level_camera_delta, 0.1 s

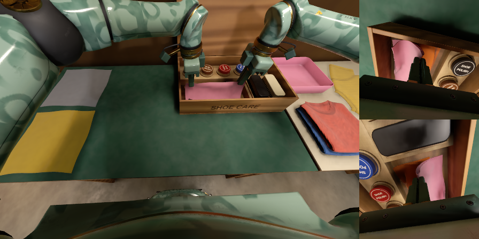R 250 345 380, -10 100 -2, 3 -1 -100, 2. L 47 346 370, 10 100 -1, -3 1 100, 2. Base. Head -3 60. Camera 1198, 0 87 50, 100 0 0

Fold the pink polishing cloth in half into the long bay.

R499514515501500500498 L499514515501500500498 B500500500 E500500
